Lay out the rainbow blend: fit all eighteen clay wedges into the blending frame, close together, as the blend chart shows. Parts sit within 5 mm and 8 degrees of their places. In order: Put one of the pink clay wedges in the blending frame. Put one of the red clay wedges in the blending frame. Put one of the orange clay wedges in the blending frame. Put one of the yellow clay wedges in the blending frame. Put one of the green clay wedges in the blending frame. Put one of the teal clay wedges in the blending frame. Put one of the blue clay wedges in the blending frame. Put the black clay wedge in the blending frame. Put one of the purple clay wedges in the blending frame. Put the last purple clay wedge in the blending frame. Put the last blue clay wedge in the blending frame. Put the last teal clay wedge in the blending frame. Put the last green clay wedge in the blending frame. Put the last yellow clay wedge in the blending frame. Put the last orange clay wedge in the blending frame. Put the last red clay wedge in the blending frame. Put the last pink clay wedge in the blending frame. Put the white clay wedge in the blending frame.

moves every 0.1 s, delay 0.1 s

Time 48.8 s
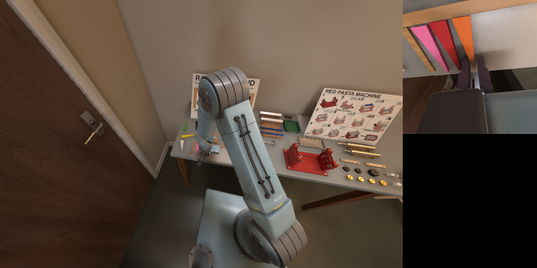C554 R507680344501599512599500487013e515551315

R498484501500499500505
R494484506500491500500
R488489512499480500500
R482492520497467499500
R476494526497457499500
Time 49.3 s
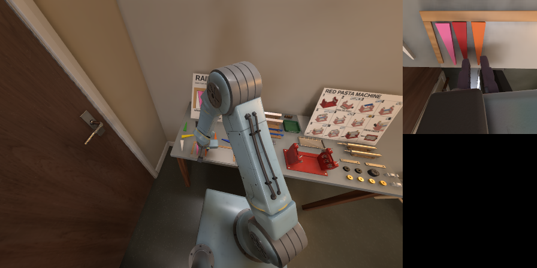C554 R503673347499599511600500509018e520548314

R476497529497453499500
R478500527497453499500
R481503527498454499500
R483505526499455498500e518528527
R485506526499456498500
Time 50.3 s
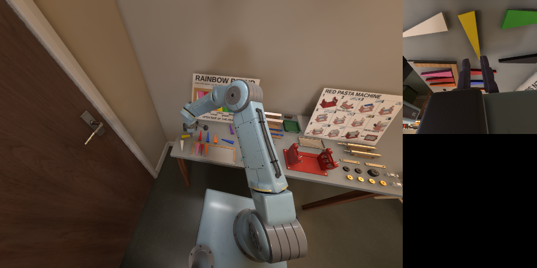C554 R485676376499600499487501599018e536574339

R499501503500495500500
hold
hold
hold
R500505500500501499500
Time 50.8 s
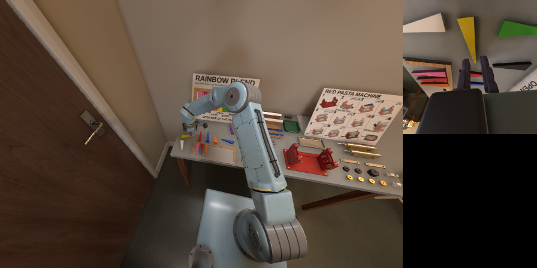C554 R484677377499600499483501598018e536574339

R501510500
R500511500
R500510500
R500507501
R500504502
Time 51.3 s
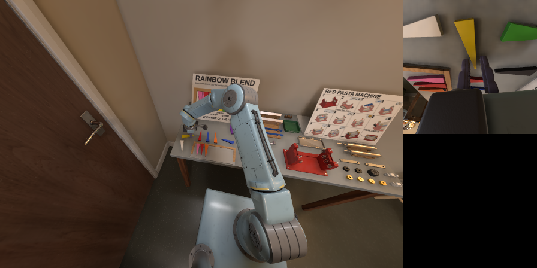C554 R485682377500600499484501599018e535577340

R500502502
hold
hold
R500500500500500500482
hold
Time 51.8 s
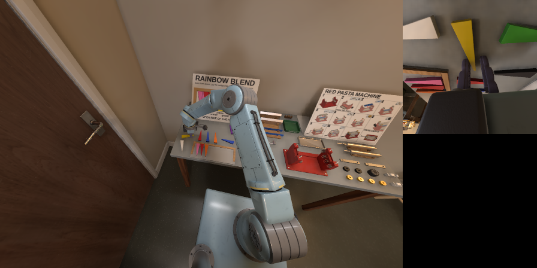C554 R484682377500600499484501599018e534578341

hold
hold
hold
hold
hold
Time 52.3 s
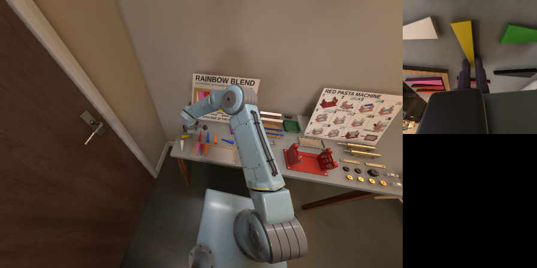C554 R484682377500600499484501599008e534578341

hold
R500491500
R501484499500501500500
R505482493500509500500
R510486487500519500500
R517488479500531500500e499470483
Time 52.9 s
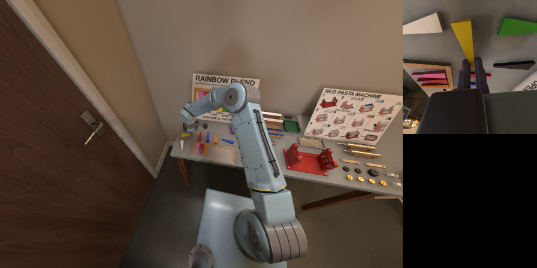C554 R485677376500600499489501599008e535574339

R522490472500541500500e497466478
R524493469500546500500e497468478
R526497468500547500500
R526501467500547500500
R525504466500547500500
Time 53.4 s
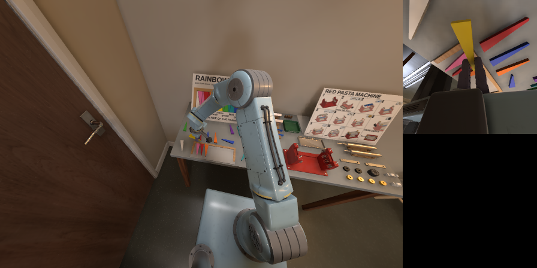C554 R497673361499600500560500580008e534557328

R526506467499548500500
R526507468499547499500
R521506474499538499500
R514504481500528500500
R508503489500516500500
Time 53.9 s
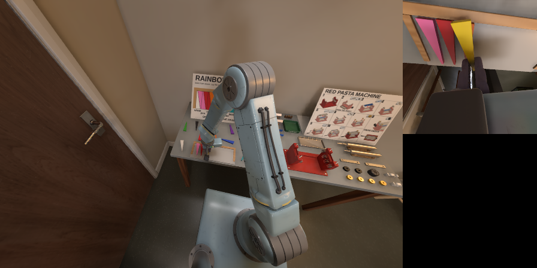C554 R511676344500600500600500507008e529549320

R504501495500507500500
hold
hold
hold
R500505501
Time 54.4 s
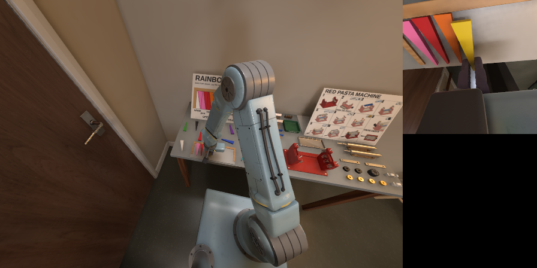C554 R513676341500600500600500491008e528549319

R501509502
R501509503
R500507502
R500504502
R500502503500500500510
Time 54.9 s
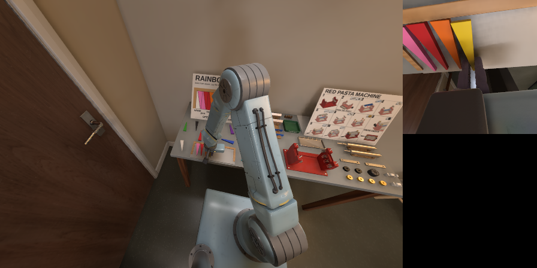C554 R513680342500600500600500492008e527552321

R500501502500500500505
hold
hold
hold
hold
R500492500
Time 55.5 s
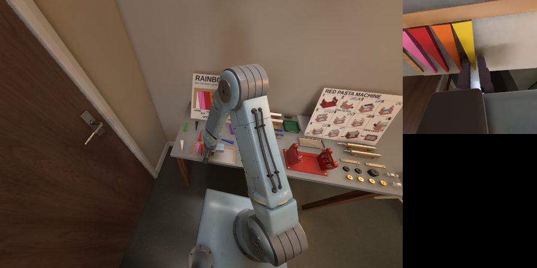C554 R513681343500600500600500492013e527552322

R501484501500500500504
R510483506
R522488513500501500500
R538491522500502500500
R550493527
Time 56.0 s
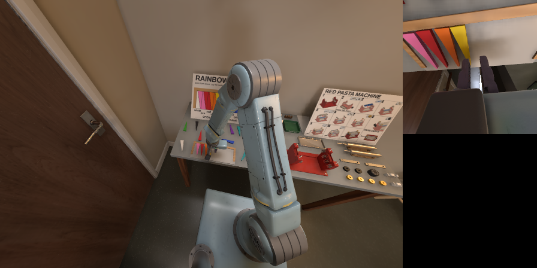C554 R518674346500600500600500491017e533548320

R555496531500502500500
R556500532500502500500
R554503531500502500500
R556505531500502500500
R555507531500502500500
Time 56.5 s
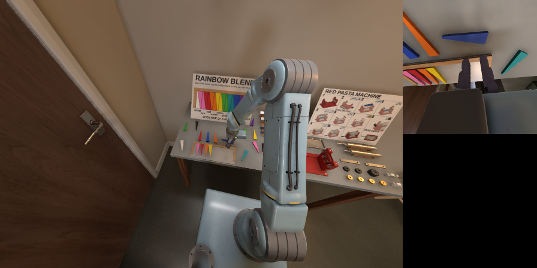C554 R546673362500600500599500488017e557550325

R553508530500502499500
R543507524500502499500
R530505517
R517502510
R507501504
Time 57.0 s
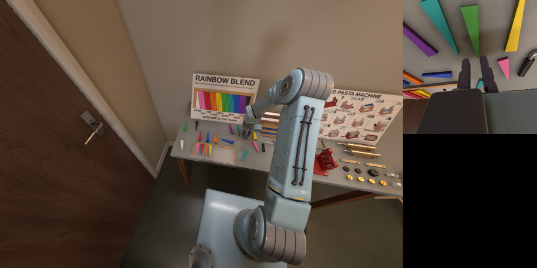C554 R571676376500600499599500484017e574559329

hold
hold
R500500501
hold
R500501500
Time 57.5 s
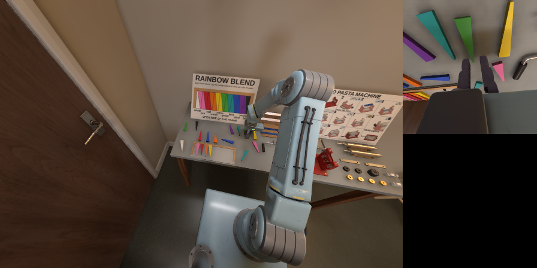C554 R573677378500600499599500484017e575560330

R499505500
R497509502500500501500
R498511502
R500510500
R501507499
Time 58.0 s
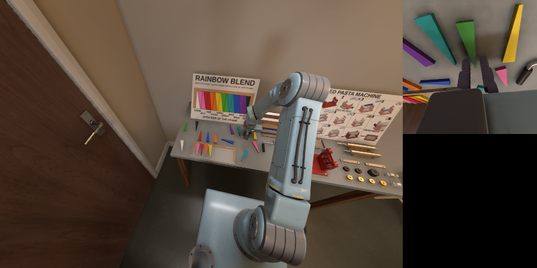C554 R573681378499600499599501484017e575563331

R502504500
hold
hold
R500500500501500500483
hold
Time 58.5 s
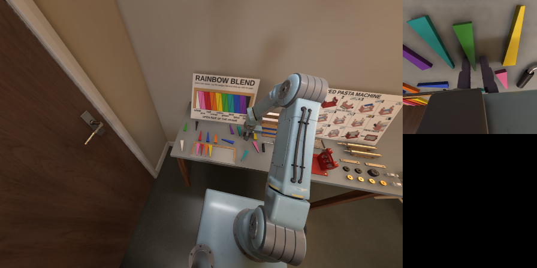C554 R573682378499600500599501484017e576564332

hold
hold
hold
hold
hold
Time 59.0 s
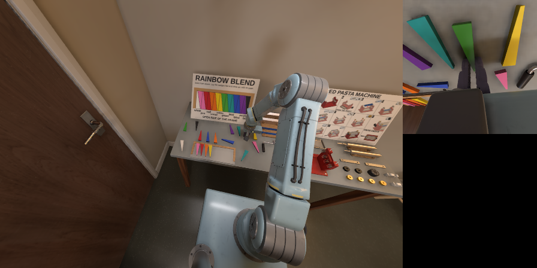C554 R573682378499600500599501484009e576564332

hold
R500492500
R499484498
R491483493500499500500
R480486487
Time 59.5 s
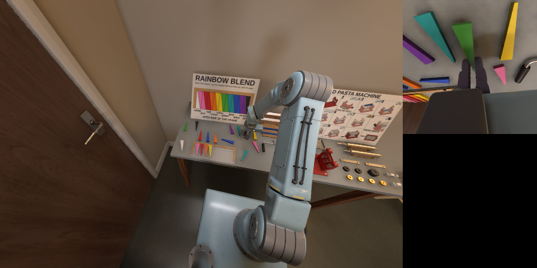C554 R573678377499600500599501484009e576561331

R466488478499499500500e480481490
R456489470e473479489
R451493467500499500500e466481490
R451498466500498500500e463486491
R452502466e462490492
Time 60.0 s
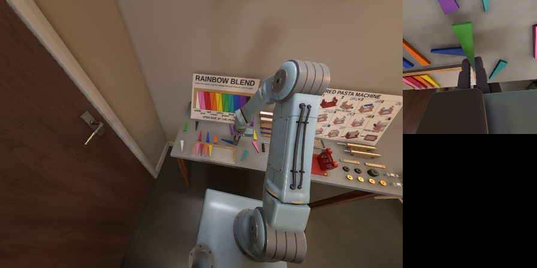C554 R551673363499600500599501486009e563551325

R451504466500499500500e460493493
R450505467500499500500
R453507468499498500500
R462506474
R473505482
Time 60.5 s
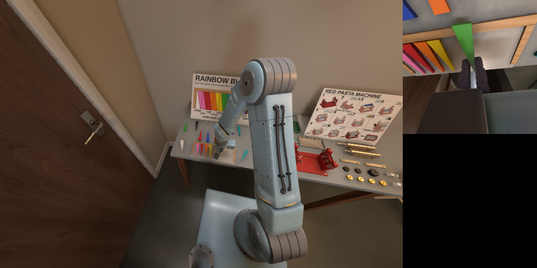C554 R525675345500600499599500489009e540547321

R485503490
R493501495
hold
hold
hold
R500505501
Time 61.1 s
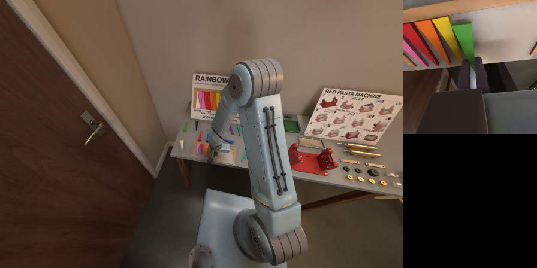C554 R519676341500600499599500489009e533548319

R500509501
R500509502
R500506502
R501505502
R501503503500500500510
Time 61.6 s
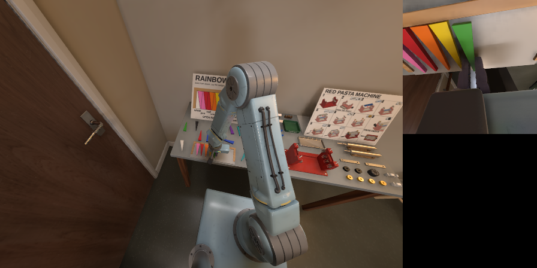C554 R520680342500600499599500489009e532551322

R500501502501500500504
hold
hold
hold
hold
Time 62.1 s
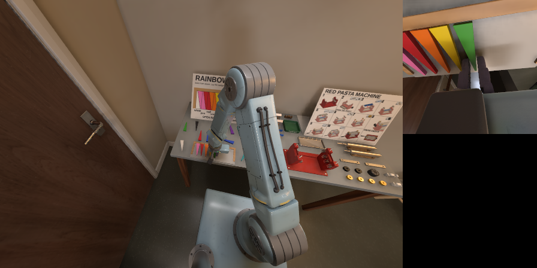C554 R520680342500600500599500489013e531551322

hold
R500491500
R501484502500500500505
R507484507
R515489515
R528491525499499500500
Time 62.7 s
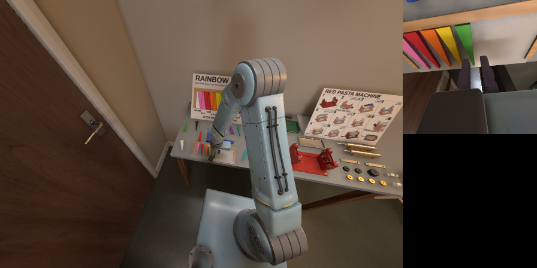C554 R522675344500600500599500489018e534547320

R537493533
R541497537500499500500
R540500537500498500500
R540503537
R540506537
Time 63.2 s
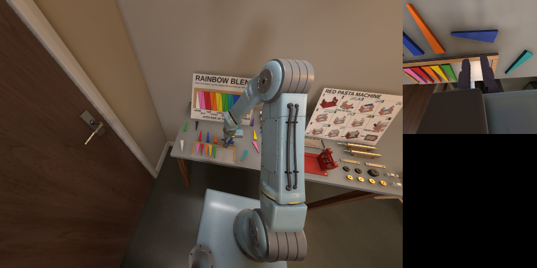C554 R542672363500600499600500492018e553550325

R540507537501499500500
R539508535
R532507528500499500500
R522505520
R512502512
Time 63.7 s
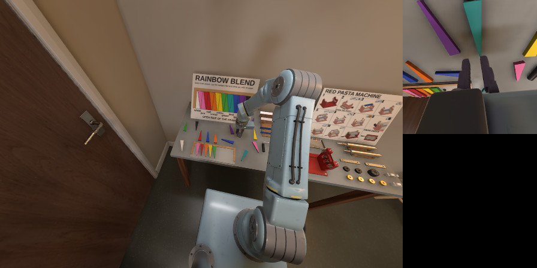C554 R561676381499600499600501494018e568560331

R505501506
hold
R500500500
hold
hold
R500505500
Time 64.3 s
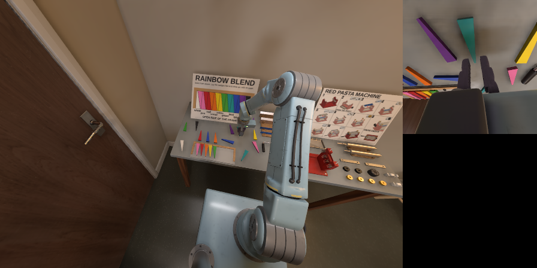C554 R563677383499600500600501494018e570562332

R500510499
R500512499
R500510500
R501507501
R502504500
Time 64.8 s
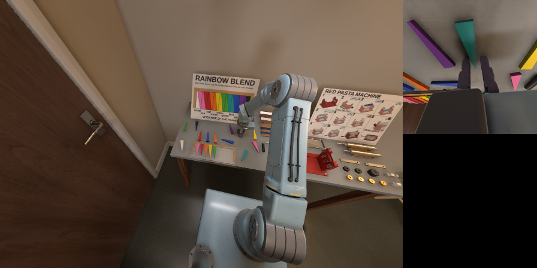C554 R564681383499600500600501494018e570565334

hold
hold
R500500500500500500482
hold
hold
hold
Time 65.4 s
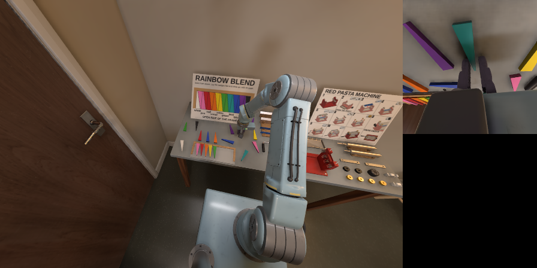C554 R564682383499600500600501494010e571566335

hold
hold
hold
hold
R500492500
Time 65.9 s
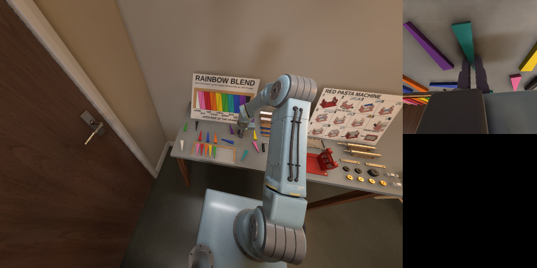C554 R564682383499600500600501494008e571566335

R499484499
R494483492
R486486484
R476488474500501500500
R469489465
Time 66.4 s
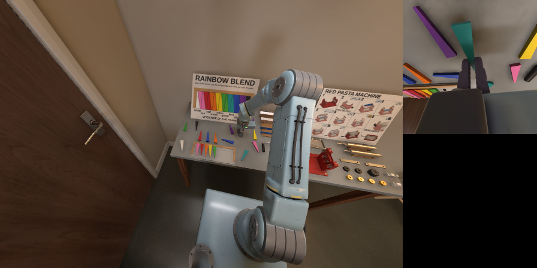C554 R560675378499600500600501493008e566557329

R465493461500501500500
R465498461
R465502461499501500500
R464504460499502500500
R464506460500502500500
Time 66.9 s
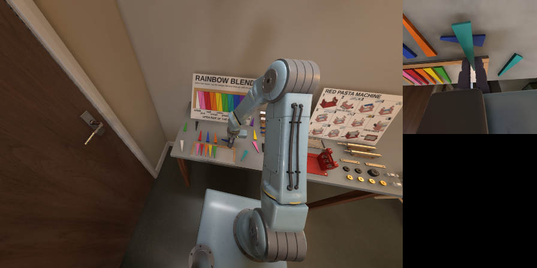C554 R541673357500600499600500491008e550548323

R466506462
R473506469500501500500
R481505478
R489503488
R495501495
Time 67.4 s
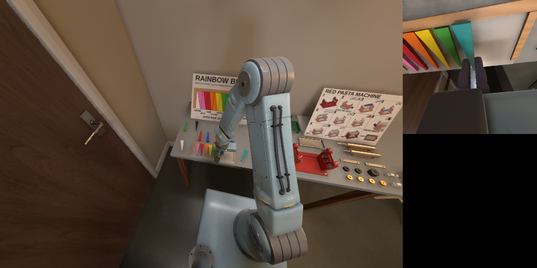C554 R527676341500600500599500488008e537547320

R499500499
hold
hold
hold
R501504501
R501509502
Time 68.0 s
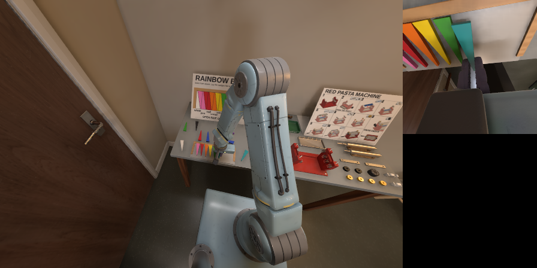C554 R526676340500600500599500489008e536547320

R500509503
R500507503
R501504502
R501503502500500500510
R500501502500500500504
